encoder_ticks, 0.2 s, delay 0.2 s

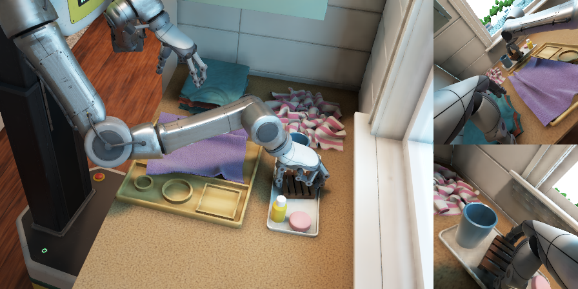R joints 33 16 -31 82 20 -64 17, 724 -119 25, 2 1 -100, 93 36 3, 75, tips 11 5 134, 26 97 136, 7 97 136, -11 46 61. L joints -1 4 -63 140 -35 -113 42, 335 44 130, 0 0 -100, -100 0 0, 104, tips 9 10 133, 26 -112 135, 6 -113 135, -11 -43 72. Torso joints 826. Base. Camera 782 -1023 943, -21 70 -68, 94 33 5
2422,2234,1699,2986,2280,1321,2246,75,11,5,134,26,97,136,7,97,136,-11,46,61,2035,2089,1331,3644,1650,760,2526,104,9,10,133,26,-112,135,6,-113,135,-11,-43,72,826,0,0,2048

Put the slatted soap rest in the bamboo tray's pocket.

2427,2240,1705,3014,2286,1292,2250,60,11,21,133,25,90,136,7,88,135,-11,46,60,2035,2089,1330,3644,1650,760,2526,104,9,10,133,26,-112,135,6,-113,135,-11,-43,72,826,0,0,2048
